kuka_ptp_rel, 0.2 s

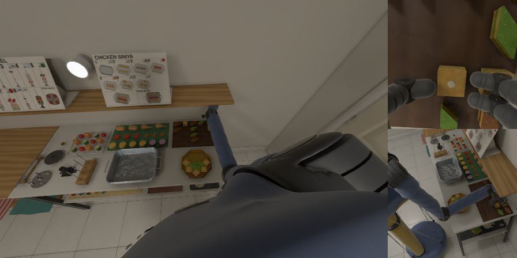R joints 13 11 15 89 24 -106 -15, 703 -527 43, 0 0 -100, 90 -43 0, 43, tips 0 -33 159, 15 32 160, -15 32 160. Torso joints 930. Base. Head -29 52. Camera 122 -43 949, 54 -30 -79, -48 -88 0

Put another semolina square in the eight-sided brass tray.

PTP_REL {A1 -0.23, A2 -0.41, A3 0.44, A4 -0.64, A5 -0.09, A6 1.02, A7 -0.31}
